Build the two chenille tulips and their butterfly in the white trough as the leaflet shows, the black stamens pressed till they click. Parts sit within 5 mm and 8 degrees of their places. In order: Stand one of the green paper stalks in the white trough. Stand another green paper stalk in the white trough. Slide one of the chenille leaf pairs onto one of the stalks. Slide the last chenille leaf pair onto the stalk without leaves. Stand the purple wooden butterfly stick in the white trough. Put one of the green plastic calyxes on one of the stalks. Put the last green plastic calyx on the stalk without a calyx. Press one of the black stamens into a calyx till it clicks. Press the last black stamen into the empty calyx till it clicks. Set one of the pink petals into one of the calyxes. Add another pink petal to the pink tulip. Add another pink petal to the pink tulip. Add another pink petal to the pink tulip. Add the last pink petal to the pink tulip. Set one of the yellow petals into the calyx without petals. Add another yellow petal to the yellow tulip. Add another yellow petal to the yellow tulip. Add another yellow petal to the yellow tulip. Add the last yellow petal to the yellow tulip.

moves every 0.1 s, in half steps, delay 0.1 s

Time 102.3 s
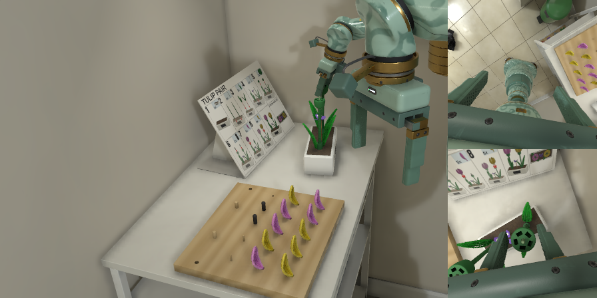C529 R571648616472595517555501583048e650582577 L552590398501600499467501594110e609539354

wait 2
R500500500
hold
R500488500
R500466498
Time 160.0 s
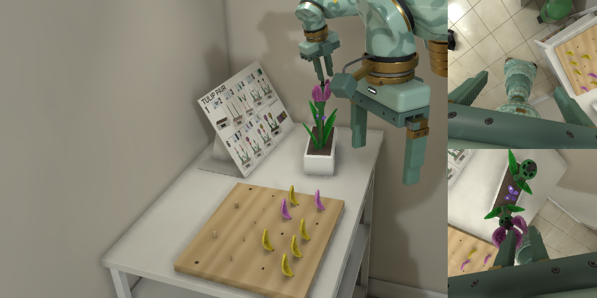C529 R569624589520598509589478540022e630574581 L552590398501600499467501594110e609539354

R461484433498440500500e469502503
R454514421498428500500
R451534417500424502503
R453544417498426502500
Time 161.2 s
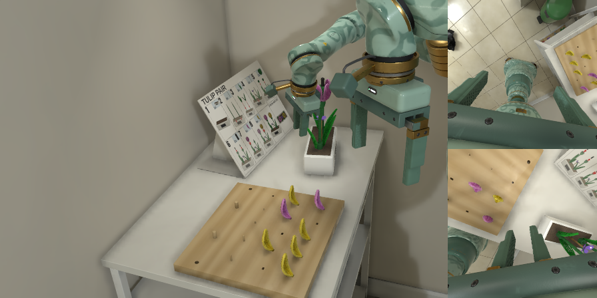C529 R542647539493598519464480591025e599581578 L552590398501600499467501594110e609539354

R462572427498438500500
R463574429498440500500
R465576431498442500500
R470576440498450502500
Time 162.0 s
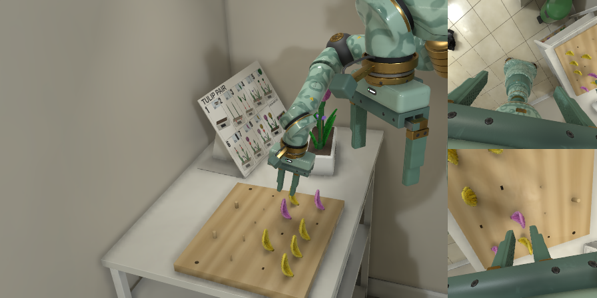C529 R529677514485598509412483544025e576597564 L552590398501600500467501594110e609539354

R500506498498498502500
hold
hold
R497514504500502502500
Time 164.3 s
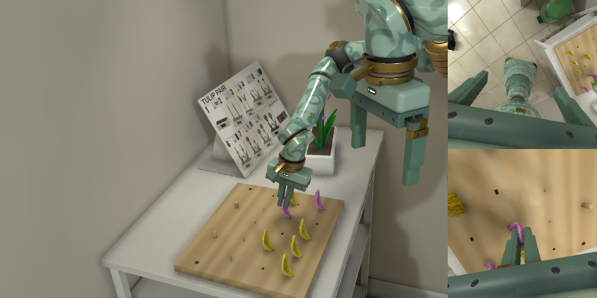C529 R526686515483598506413482546007e575602563 L552590398501600500467501594110e609539354

R511412520500508500500
R517406533500512500500
R523410546500516500500
R524412553502518500500
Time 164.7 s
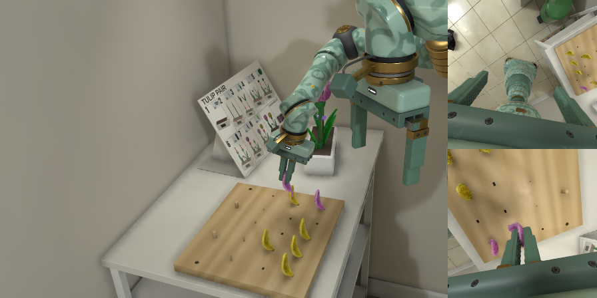C529 R529668521483598508416481552007e581594569 L552590398501600500467501594110e609539354

R527412557502520498500
R528416560500522498500
R530418562500524498500
R532420564500524500500
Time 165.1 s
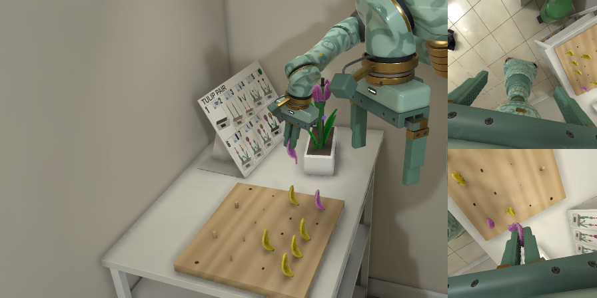C529 R535649533484598511425481564007e593584576 L552590398501600500467501594110e609539354

R531420566500524500500
R531422566502524498500e557484514
R533424568502524498500e555484509
R535428571500526498500e558480508
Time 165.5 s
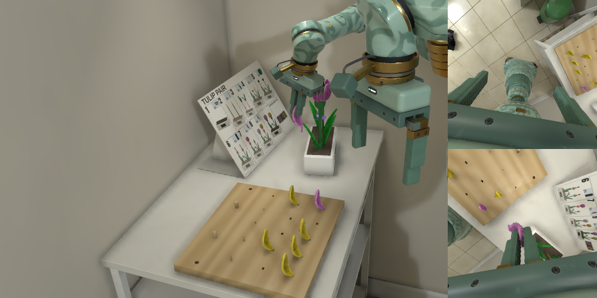C529 R542632548486598514438480576007e607578580 L552590398501600500467501594110e609539354

R536430573500526498500e556482505
R536432575502528500500e551476500
R538436577502530500500e549474498
R539442582502530498500e547478498
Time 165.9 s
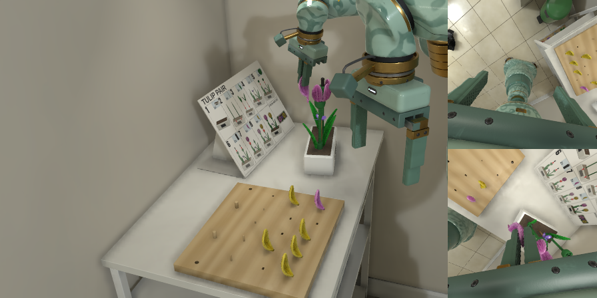C529 R549617564489598518455479587007e620574581 L552590398501600500467501594110e609539354

R540450586502530498500e543478495
R544466591502532498500
R544486591502534498500
R541522582502530498500
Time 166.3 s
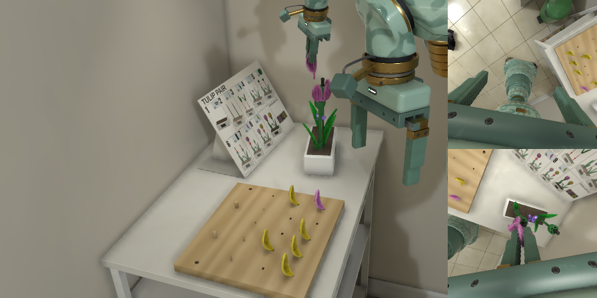C529 R558608583494598520476479595007e630569580 L552590398501600500467501594110e609539354

R533556568502524500500
R521576546502516500500
R510578524502508498500e510534504
R505560509e506528503
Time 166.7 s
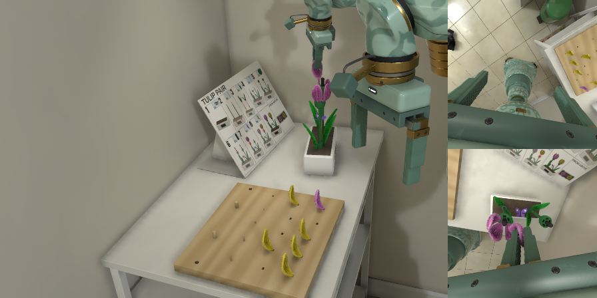C529 R564620595498598521491479597007e636572580 L552590398501600500467501594110e609539354

R502534502502502500500e500518502
R502516500
R502508500
R500504500
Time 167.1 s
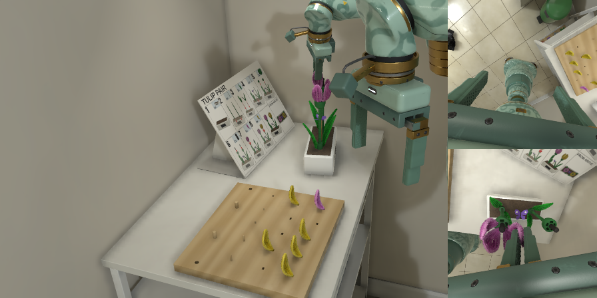C529 R564628596498598522492478597007e637576580 L552590398501600500467501594110e609539354

hold
hold
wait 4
R500500498
R499504496502502502500
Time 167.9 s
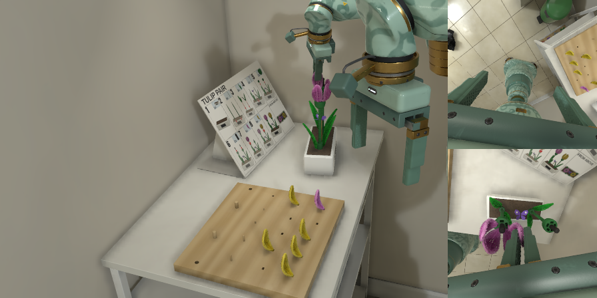C529 R564628596498598522492478597007e637576580 L552590398501600499467501594110e609539354

R499506494501502504500
R503506496
R504508499
R504508501
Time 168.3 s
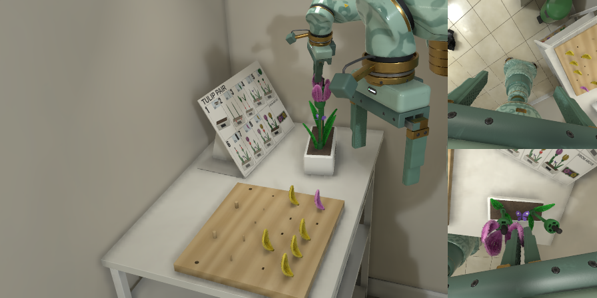C529 R564629595497597523494477597007e638577580 L552590398501600500467501594110e609539354

R502508500
R500508500
R498508500
R500506500
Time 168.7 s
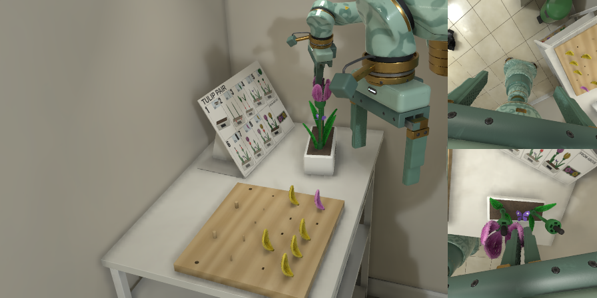C529 R564631595497597522494477597007e638578580 L552590398501600500467501594110e609539354

R500508500
R500508498
R500508498
R502508500
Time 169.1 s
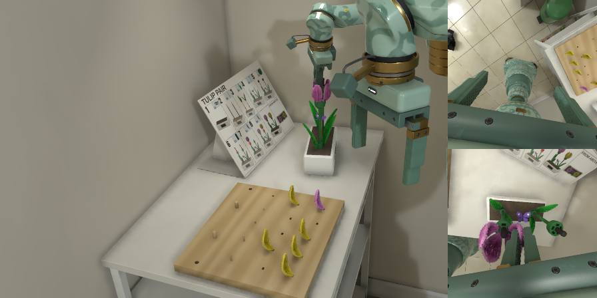C529 R564633595497597522494478597007e638578580 L552590398501600500467501594110e609539354

hold
R500502500
hold
hold
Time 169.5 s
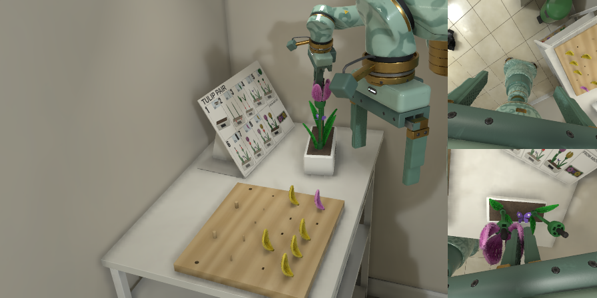C529 R564634595496597522494478597007e638579580 L552590398501600500467501594110e609539354

R502500500
hold
hold
R500500500500500500515
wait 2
